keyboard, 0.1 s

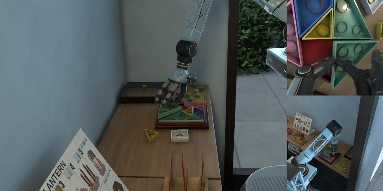R 115 677 1581, -27 94 -21, -75 -34 -57, 0, tips 0 -12 175, 30 103 173, 0 8 177, -30 95 176. Base. Camera 1551, -2 37 93, 100 6 0

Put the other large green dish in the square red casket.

> f2
